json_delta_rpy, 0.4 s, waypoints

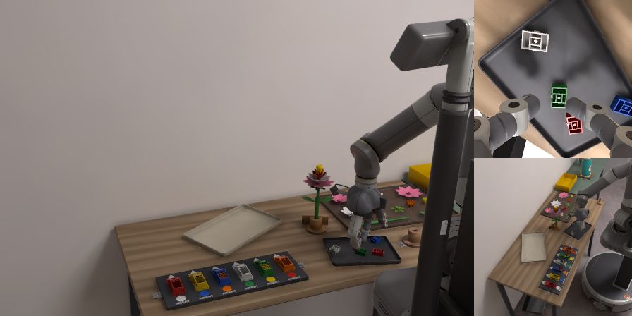R 351 120 54, 0 1 -100, 70 -71 -1, 28, tips 0 -26 175, 30 125 157, 0 24 178, -30 118 162. Camera -927 744 845, 91 -18 -36, -20 -98 0

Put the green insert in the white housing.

{"arm": {"position": {"x": 2.6, "y": -8.6, "z": -6.1}, "rotation": {"roll": -0.4, "pitch": -0.3, "yaw": 0.5}, "thumb": {"thumb_x": 0.0, "thumb_y": -0.3, "thumb_z": 0.1}, "index": {"index_x": 0.0, "index_y": -0.8, "index_z": -0.3}, "middle": {"middle_x": 0.0, "middle_y": -0.2, "middle_z": -0.6}, "ring": {"ring_x": 0.0, "ring_y": 3.0, "ring_z": -3.0}}}
